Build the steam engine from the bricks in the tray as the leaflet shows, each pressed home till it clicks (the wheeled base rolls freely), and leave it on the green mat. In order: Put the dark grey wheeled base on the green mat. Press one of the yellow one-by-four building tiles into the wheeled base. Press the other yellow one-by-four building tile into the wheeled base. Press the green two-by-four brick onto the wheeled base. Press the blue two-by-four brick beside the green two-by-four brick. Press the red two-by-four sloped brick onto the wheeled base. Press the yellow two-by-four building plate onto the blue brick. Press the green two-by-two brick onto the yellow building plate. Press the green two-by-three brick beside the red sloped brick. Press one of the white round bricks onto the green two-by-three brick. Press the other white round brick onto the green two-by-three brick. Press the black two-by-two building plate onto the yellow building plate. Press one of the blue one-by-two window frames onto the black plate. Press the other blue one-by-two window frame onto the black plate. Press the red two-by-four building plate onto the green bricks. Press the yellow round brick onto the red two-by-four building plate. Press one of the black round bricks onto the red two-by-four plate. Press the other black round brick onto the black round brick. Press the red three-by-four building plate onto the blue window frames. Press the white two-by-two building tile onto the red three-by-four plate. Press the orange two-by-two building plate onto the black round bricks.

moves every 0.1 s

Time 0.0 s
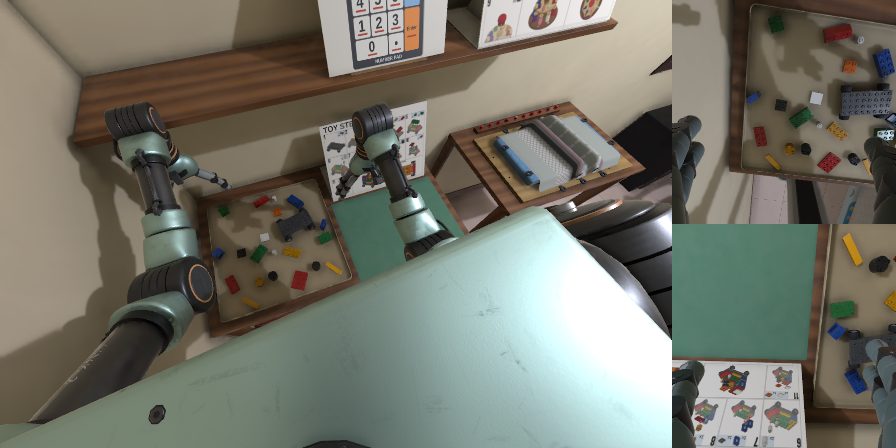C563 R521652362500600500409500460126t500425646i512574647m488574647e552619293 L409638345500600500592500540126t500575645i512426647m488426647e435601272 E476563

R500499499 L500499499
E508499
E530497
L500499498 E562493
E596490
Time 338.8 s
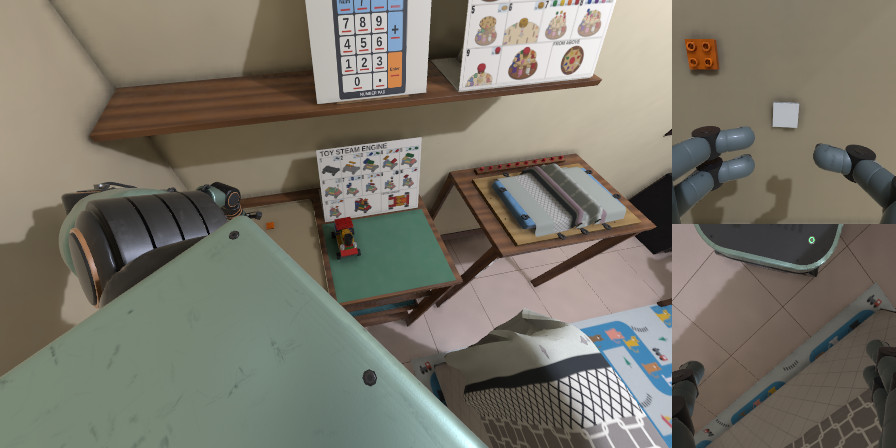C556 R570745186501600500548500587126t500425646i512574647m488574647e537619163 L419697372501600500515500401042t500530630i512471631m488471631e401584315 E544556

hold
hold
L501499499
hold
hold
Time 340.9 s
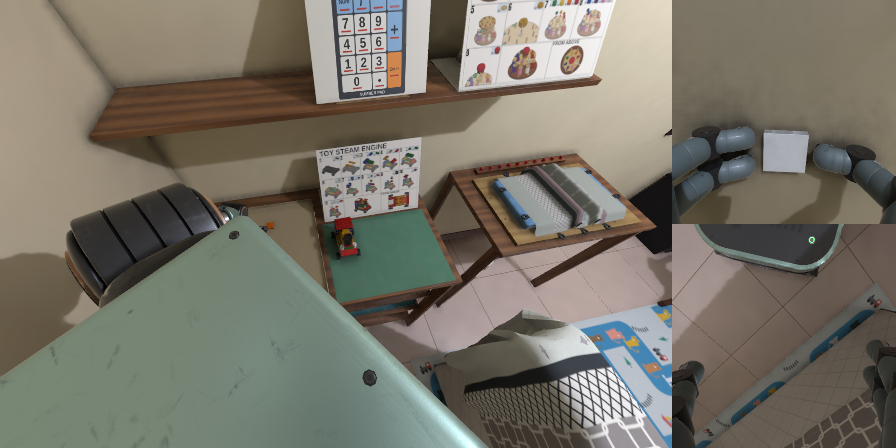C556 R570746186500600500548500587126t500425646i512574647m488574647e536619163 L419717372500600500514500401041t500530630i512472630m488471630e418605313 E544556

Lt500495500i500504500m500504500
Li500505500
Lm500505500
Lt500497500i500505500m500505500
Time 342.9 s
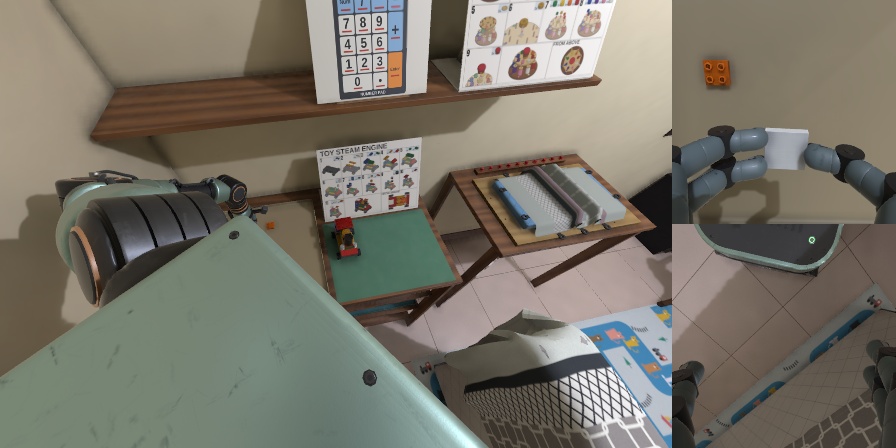C556 R570745186501600500548500587126t500425646i512574647m488574647e537619163 L426687375500600501516501401025t500523630i512481630m488481630e400577320 E544556

L548453514499498500500
L554463515
L559471516500498499500
L560480513
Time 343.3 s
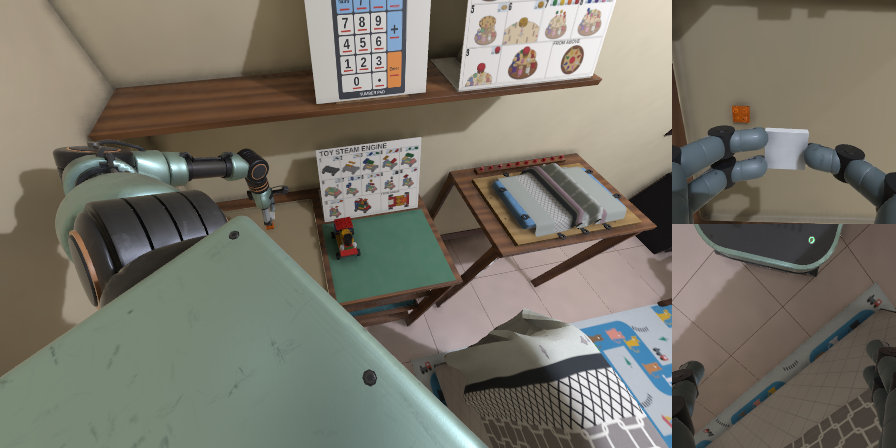C556 R570745186500600500548500587126t500425646i512574647m488574647e536619162 L443673380500600500517500402025t500523630i512481630m488481630e403574326 E544556

L561487512500499500500
L563492511500499500500
L567496509500498500500
L567498507
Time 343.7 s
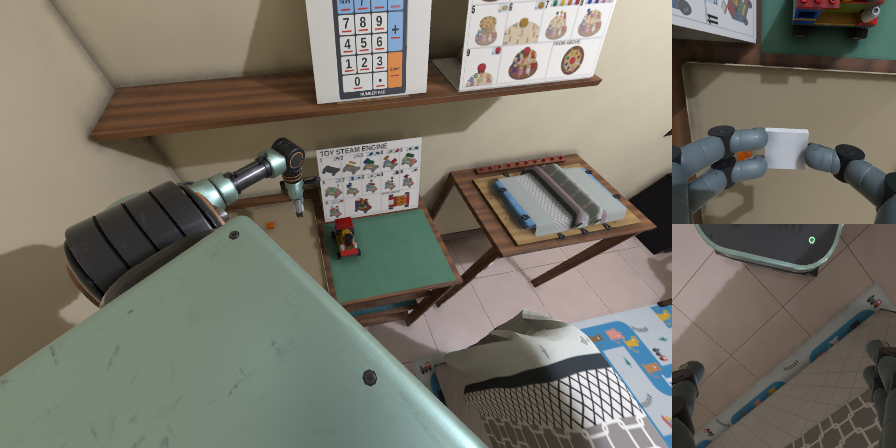C556 R570745186501600500548500587126t500425646i512574647m488574647e537619163 L472668386501600500520500402025t500523630i512481630m488481630e423600324 E544556

L568498505
L563498503
L558499501501499500500
L547499499
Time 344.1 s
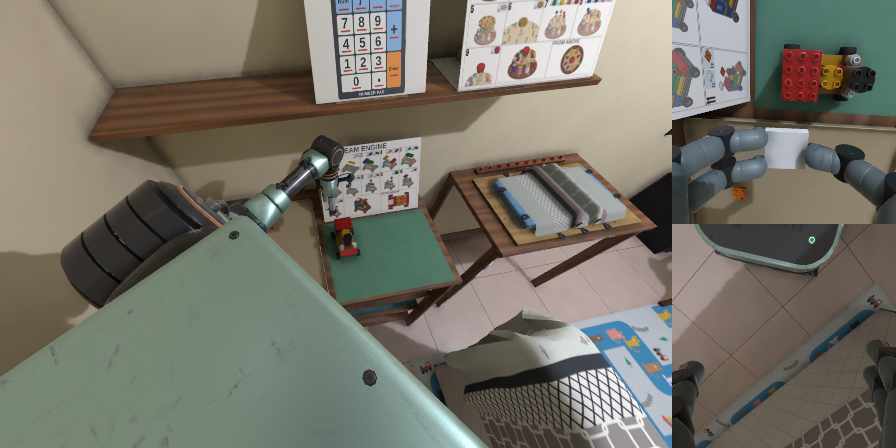C556 R569746186500600500548500587126t500425646i512574647m488574647e536619163 L498668388501600500521500402025t500523630i512481630m488481630e450612324 E544556

L535499498
L518499499
L507499499500500500500
hold
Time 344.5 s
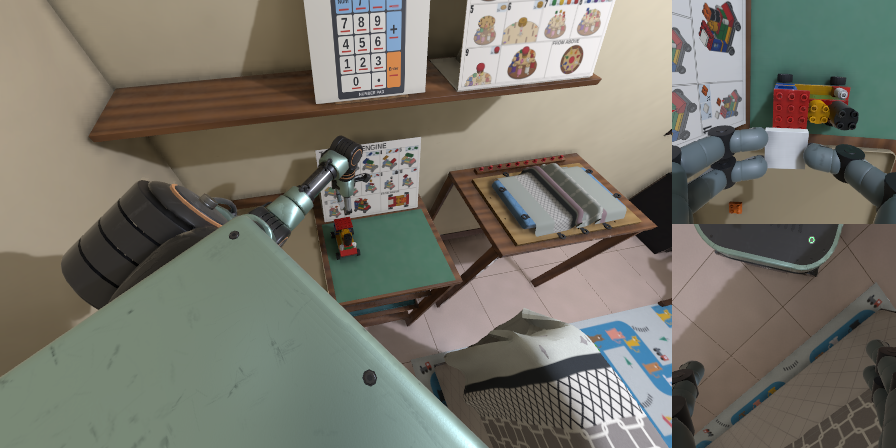C556 R569746186500600500548500587126t500425646i512574647m488574647e536619163 L508667387500600500521500402025t500523630i512481630m488481630e460613323 E544556

hold
hold
hold
L499499499
L498499500
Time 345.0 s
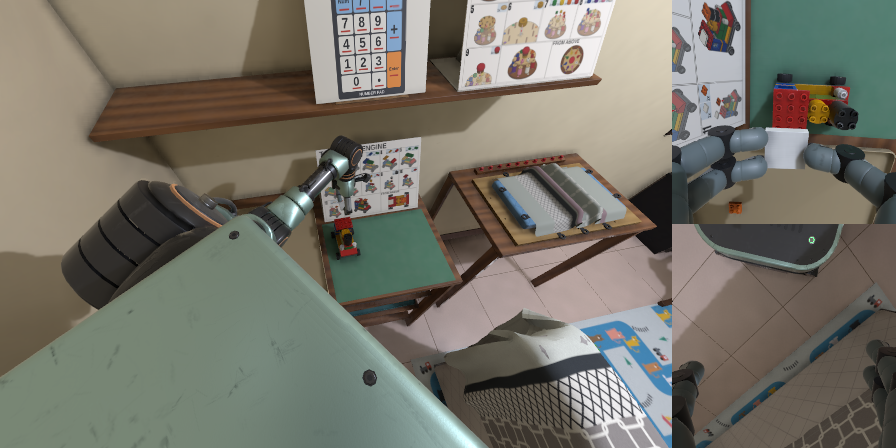C556 R569746186500600500548500587126t500425646i512574647m488574647e536619163 L508668387500600500521500402025t500523630i512481630m488481630e460613324 E544556

hold
hold
hold
hold
R500504499e500504500 L500503499e500505500
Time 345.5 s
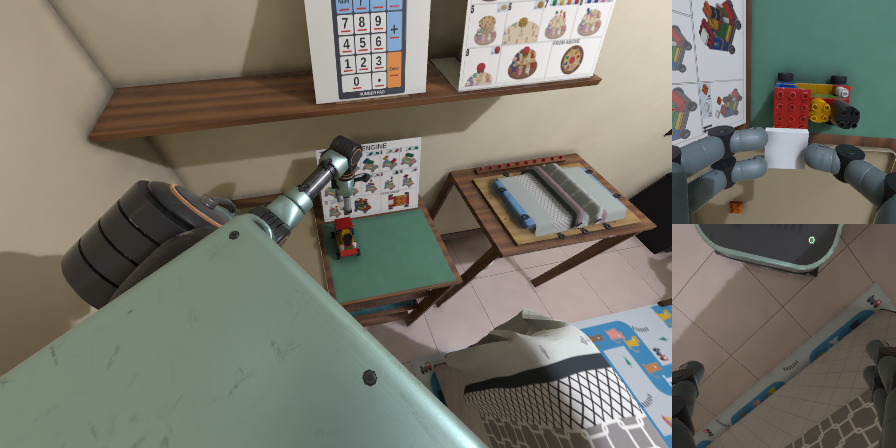C556 R570746186500600500548500587126t500425646i512574647m488574647e536619163 L508668388500600500521500402025t500523630i512481630m488481630e460613324 E544556

R500512499e500512500 L500511499e500513500
R499520500e500520501 L499520498e500520499
R499525500e502523503 L499525499e500522499
R499527500e503525505 L499526499e501523499
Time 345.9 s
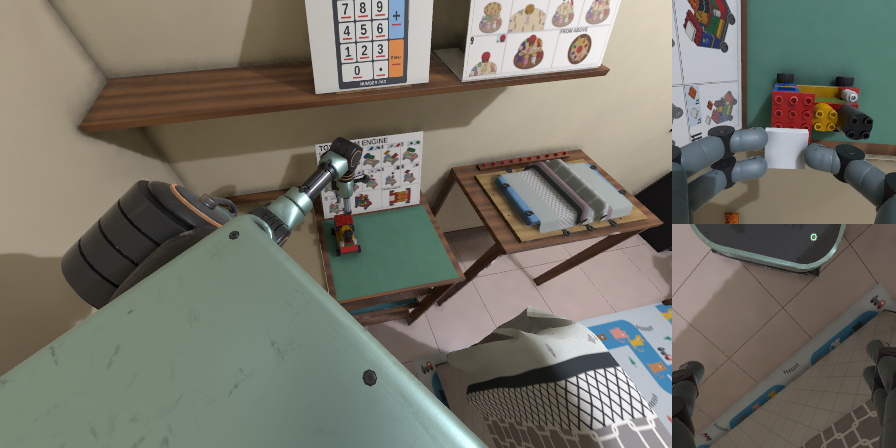C556 R569747186500600500548500587126t500425646i512574647m488574647e537618164 L508669388500600500521500402025t500523630i512481630m488481630e460612323 E544556

R500523499e501523502 L500522499e501522500
R500517500e498520496 L500516499e500521501
R500508499e496512494 Le499515501
L499501499
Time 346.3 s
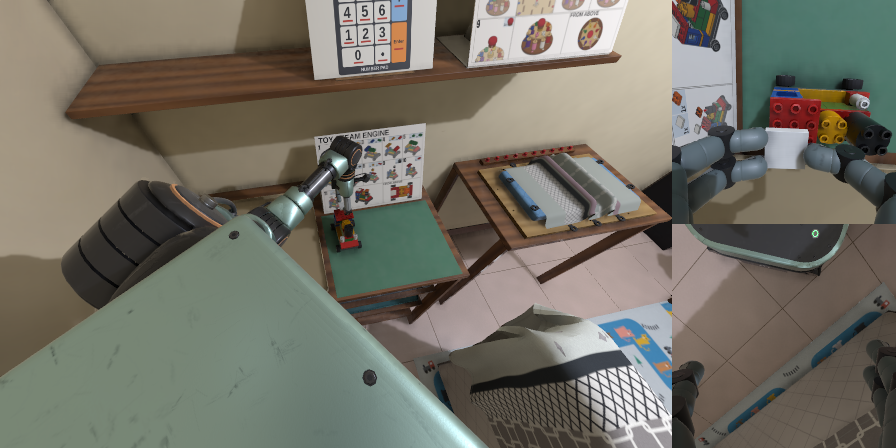C556 R569746186500600500548500587126t500425646i512574647m488574647e536619163 L508668387500600500521500402025t500523630i512481630m488481630e460613323 E544556

hold
hold
hold
L500505499
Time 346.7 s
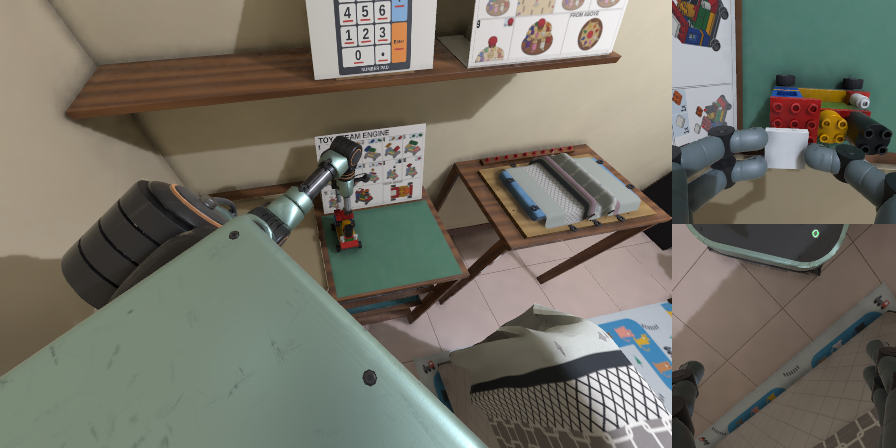C556 R570745186500600500548500587126t500425646i512574647m488574647e536619163 L508668388500600500521500402025t500523630i512481630m488481630e460613324 E544556

L500511499500500501500
L500513499
L500510499
L499505499
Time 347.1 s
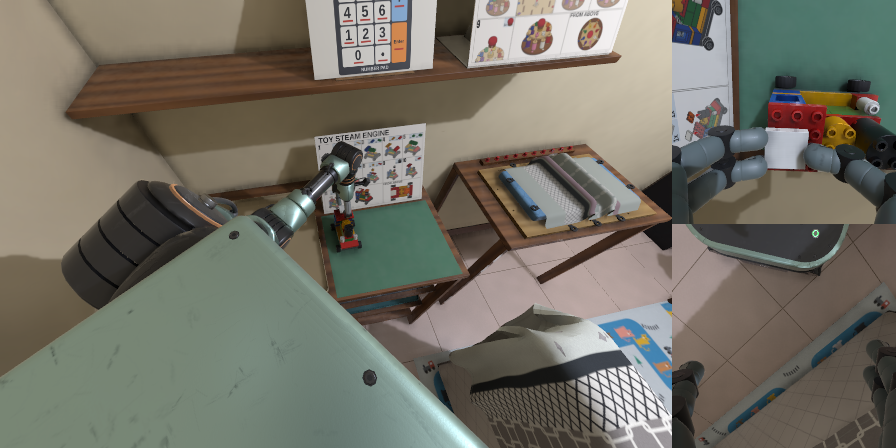C556 R570746186500600500548500587126t500425646i512574647m488574647e536619163 L508673388500600500521500402025t500523630i512481630m488481630e462613323 E544556

L499502499
hold
hold
L500500499
L500502499
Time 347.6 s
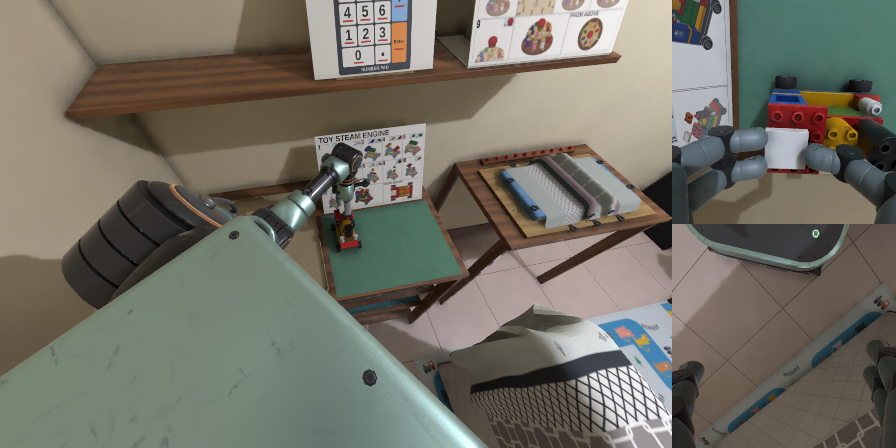C556 R569746186500600500548500587126t500425646i512574647m488574647e536619163 L508673388499600500521500402025t500523630i512481630m488481630e462613323 E544556

L499503499
L499503499
L499503499
L500503499
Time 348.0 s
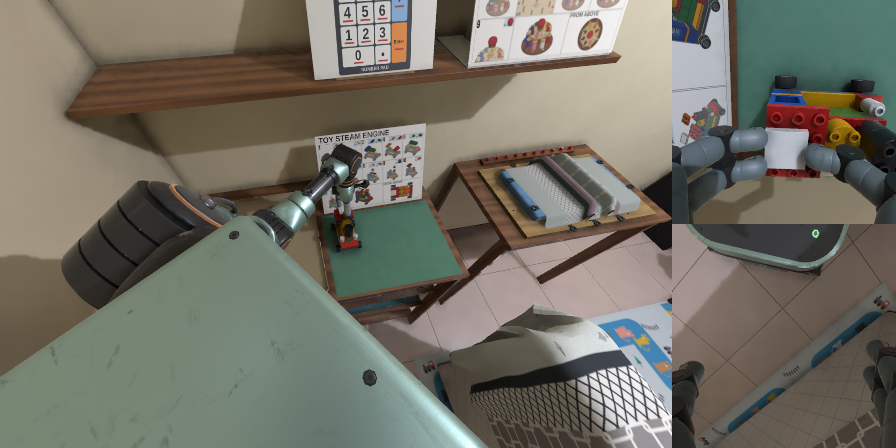C556 R570746186500600500548500587126t500425646i512574647m488574647e536619163 L508675388500600500521500402025t500523630i512481630m488481630e462614323 E544556

L500504499
L500505498
L500506499
L500507499
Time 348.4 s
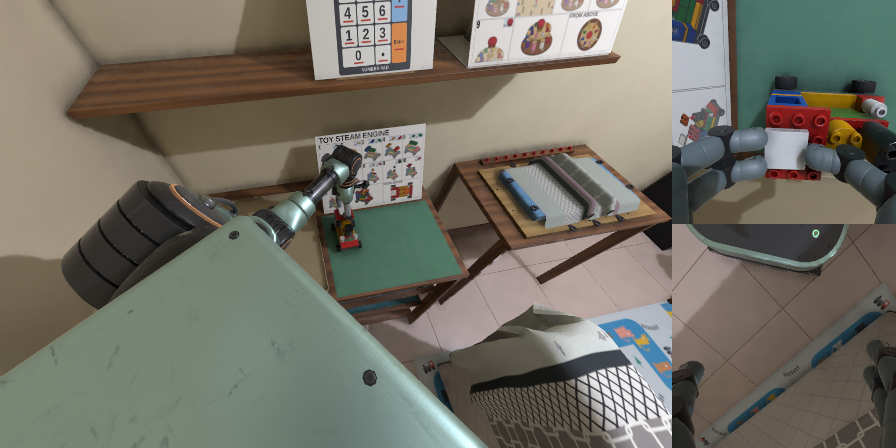C556 R570746186500600500548500587126t500425646i512574647m488574647e536619163 L508675388499600500521500402026t500523629i512481630m488480630e463614323 E544556

Lt500492496i500507497m500505499
hold
hold
L500502499t500496498i500504498m500503499
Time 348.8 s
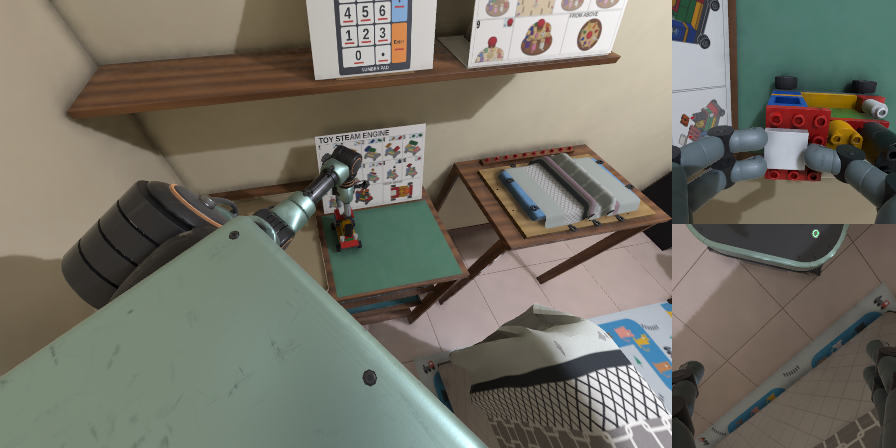C556 R570746186500600500548500587126t500425646i512574647m488574647e536619163 L508676388500600500521501402026t500523629i512480630m488480630e463614323 E544556

L500499499500500500500t500500501i500501500m500501500
Lt500502500i500498500m500498500
Lt500503500i500497500m500497500
Lt500505500i500495500m500495500
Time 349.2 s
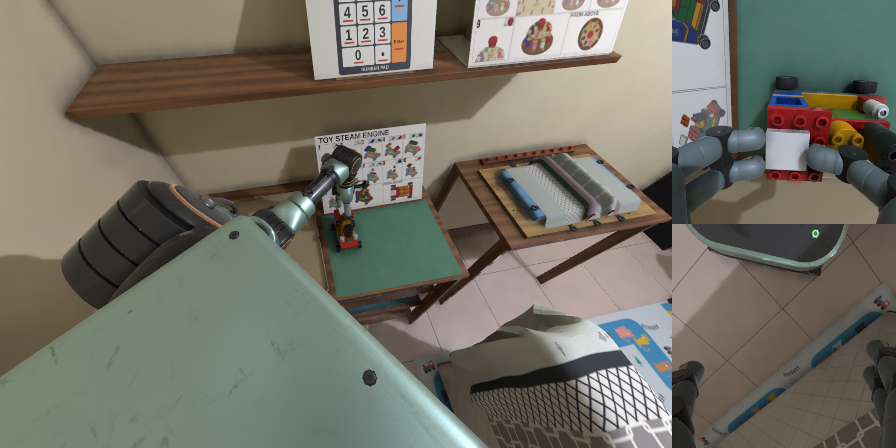C556 R570745186500600500548500587126t500425646i512574647m488574647e536619163 L508675388499600500521500402029t500525629i512479630m488479630e462614322 E544556

Lt500505501i500495500m500495500
L499498499t500504501i500497500m500497500
hold
Lt500501500i500499500m500499500
L500498499t500499499i500499500
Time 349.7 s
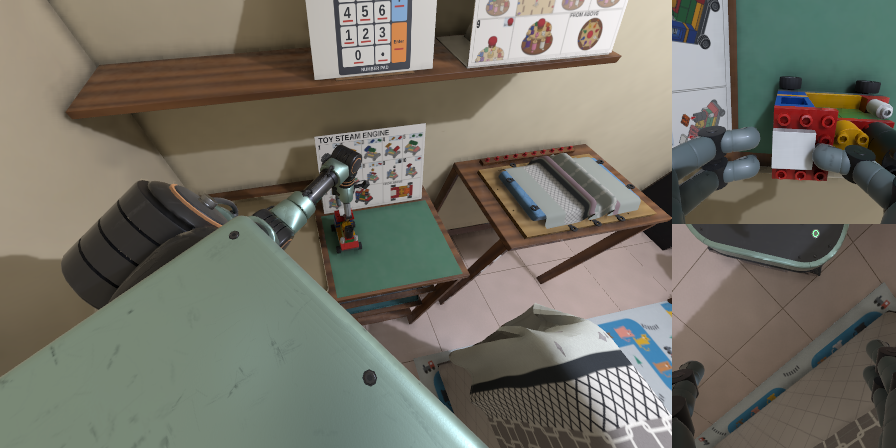C556 R570746186500600500548500587126t500425646i512574647m488574647e536619163 L508675388500600500521500402038t500529630i512475631m488475630e462614322 E544556

L499494498i500499500
L499491496500499500500
L499492496t500499500
hold
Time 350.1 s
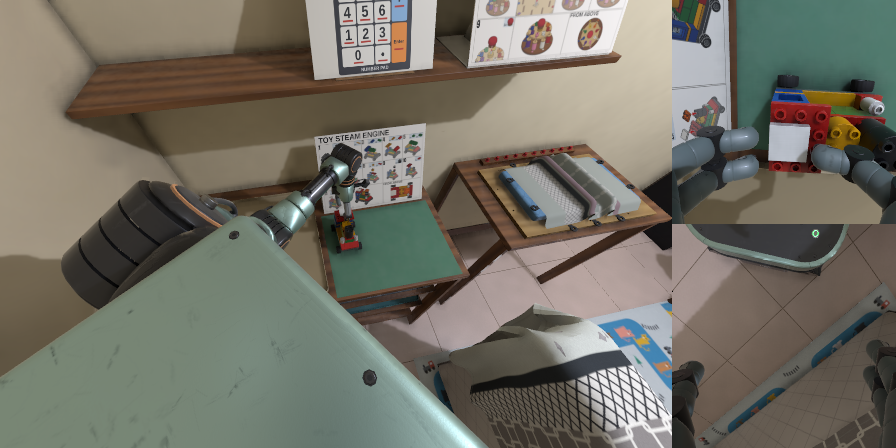C556 R570746186500600500548500587126t500425646i512574647m488574647e536619163 L508673387499600500522500403037t500528629i512474631m488474630e461614322 E544556

hold
hold
hold
Lt500496500i500504500m500504500
Lt500495500i500505500m500505500
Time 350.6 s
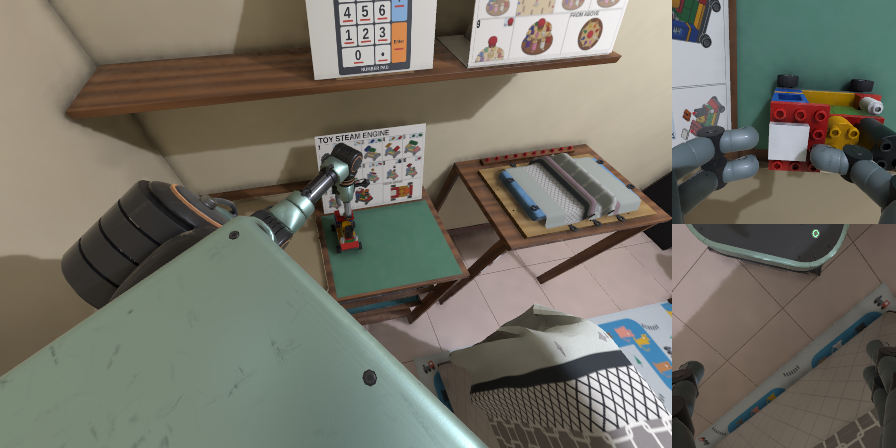C556 R570746186500600500548500587126t500425646i512574647m488574647e536619163 L508673387499600500522500403035t500527629i512475631m488475630e461614322 E544556

Li500505500
Lt500497500i500505500m500505500
Li500505500m500505500
Lt500497500i500505500m500505500
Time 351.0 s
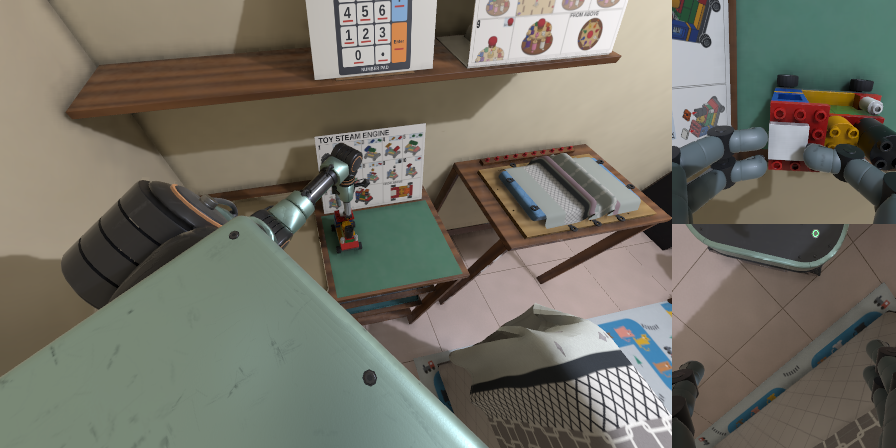C556 R570746186500600500548500587126t500425646i512574647m488574647e536619163 L508673387499600500522500403024t500522629i512481631m488481630e461614322 E544556

Lt500497500i500505500m500505500
Lt500496500i500505500m500505500
Lt500496500i500505500m500505500
Lt500496500i500505500m500505500
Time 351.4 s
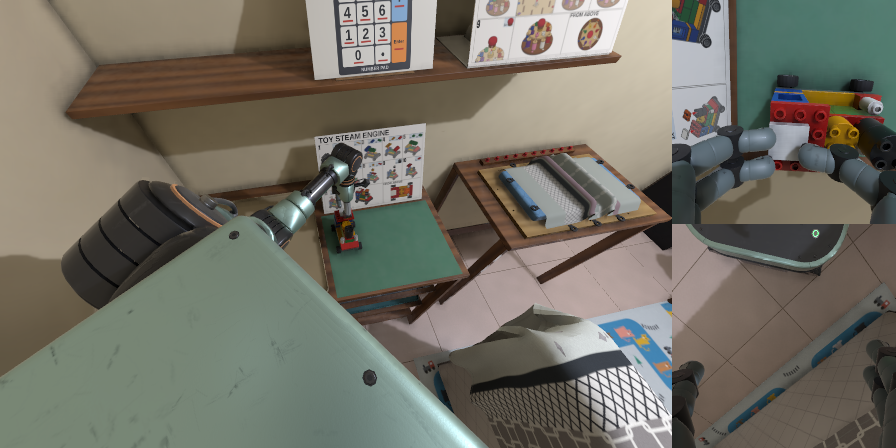C556 R570746186500600500548500587126t500425646i512574647m488574647e536619163 L508673387499600500522500403016t500519629i512486631m488486630e461614322 E544556

Lt500496500
Lt500496500
Lt500496500
Lt500499500i500501500m500501500
